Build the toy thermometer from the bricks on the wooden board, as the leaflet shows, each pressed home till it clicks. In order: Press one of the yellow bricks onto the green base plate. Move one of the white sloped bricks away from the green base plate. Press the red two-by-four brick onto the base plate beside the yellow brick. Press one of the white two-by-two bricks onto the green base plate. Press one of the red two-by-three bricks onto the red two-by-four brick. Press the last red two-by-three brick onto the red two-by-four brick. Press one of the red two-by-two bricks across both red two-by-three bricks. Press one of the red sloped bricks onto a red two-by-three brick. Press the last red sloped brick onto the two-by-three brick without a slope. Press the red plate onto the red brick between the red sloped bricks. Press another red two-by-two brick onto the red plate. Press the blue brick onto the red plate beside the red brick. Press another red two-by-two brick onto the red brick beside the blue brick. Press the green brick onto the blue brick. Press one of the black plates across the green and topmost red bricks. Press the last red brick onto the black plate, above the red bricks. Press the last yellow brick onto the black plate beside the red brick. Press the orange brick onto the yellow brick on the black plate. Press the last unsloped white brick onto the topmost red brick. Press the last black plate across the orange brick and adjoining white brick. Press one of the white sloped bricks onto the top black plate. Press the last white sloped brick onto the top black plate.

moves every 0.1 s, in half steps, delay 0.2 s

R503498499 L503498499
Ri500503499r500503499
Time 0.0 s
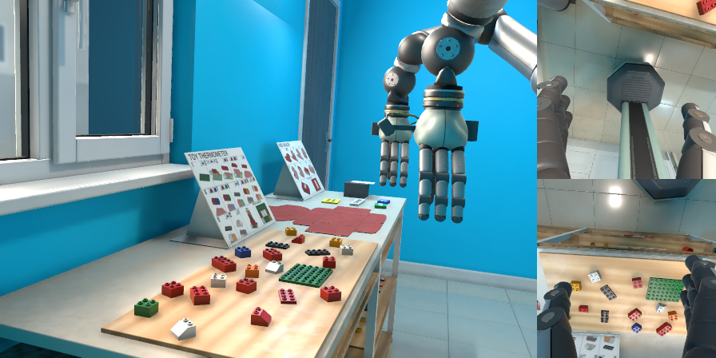C507 R578532551501600500481500402126t500425645i523574647m500574647r477574647e641431580 L566529441500600500518500598126t500576645i523426647m500426647r477426647e569437370

Ri500511495r500511495
Ri500517491r500517491
Ri500520489r500520489
Ri500514491r500514491
Ri500513490r500513490
Ri500506495r500506495
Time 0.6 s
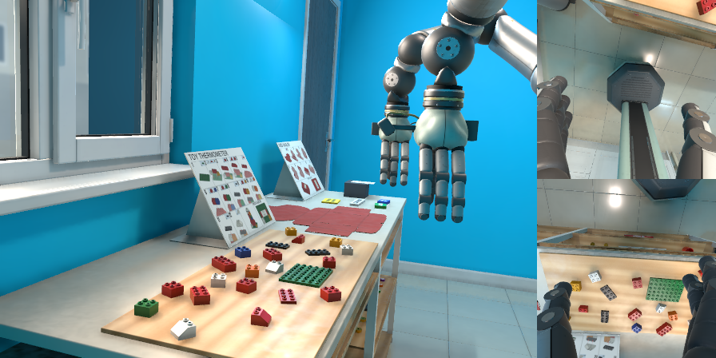C507 R578532551501600500481500402126t500425645i523589639m500574647r477589639e641431580 L566529441500600500518500598126t500576645i523426647m500426647r477426647e569437370

Ri500509492r500509492
Ri500506494r500506494
Rt500504500m500496500 L500500487e505496491
Rt500507500m500493500 L498500474e515486480
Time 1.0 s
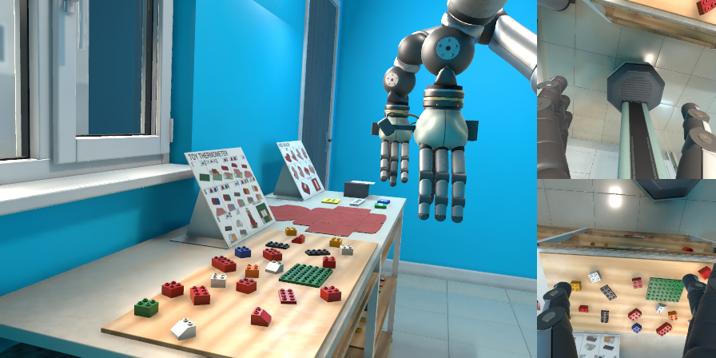C507 R578532551501600500481500402126t500424645i523599633m500574647r477599633e641431580 L566529441500600500518500598126t500576645i523426647m500426647r477426647e569437370

Rt500510500m500490500 L494498454e524488459
Rt500511500m500490500 L489498431e527502437
Rt500510500m500489500 L485500417e531512426
Rt500508500m500489500 L486500413e540502429
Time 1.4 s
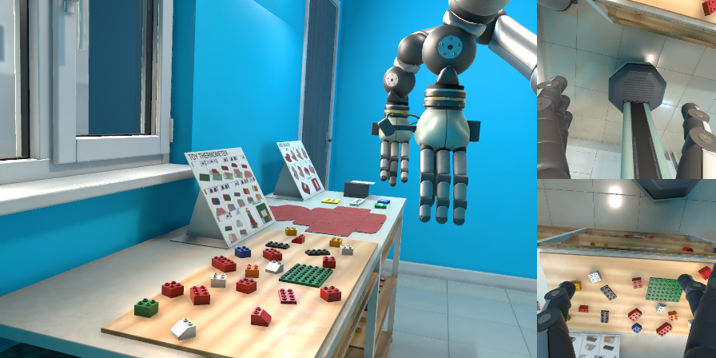C507 R578532551501600500481500402121t500429645i523598633m500568647r477598633e641431580 L566529438500600500518500598126t500576645i523426647m500426647r477426647e572435365

Rt500506499m500489499 L486498415e545500433
Rt500506499m500489499 L486498420e540512435
Rt500506499m500489498 L487498418e538524437
Rt500507500m500489494 L486498420e538526441
